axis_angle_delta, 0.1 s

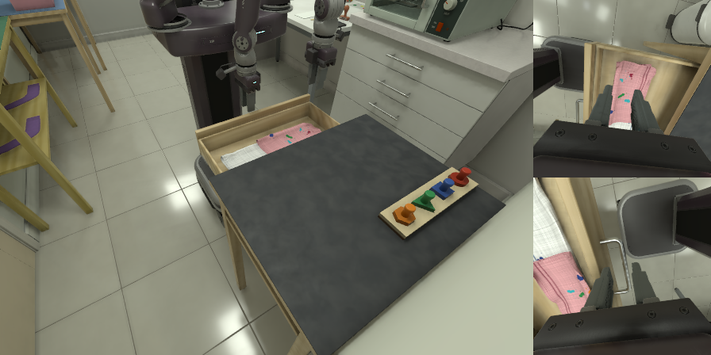R 207 -12 759, 1 0 -100, -100 0 -1, 32. L 329 188 848, 0 0 -100, 100 0 0, 32. Base. Camera 922 -390 1256, -56 37 -74, 53 85 2

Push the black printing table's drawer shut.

right position: -0.2 0.0 -4.0; rotation: 0.71 0.68 0.20 0.3
left position: 0.1 0.0 -0.1; rotation: 0.35 0.78 -0.51 0.1
base: 0.0 0.0 0.0
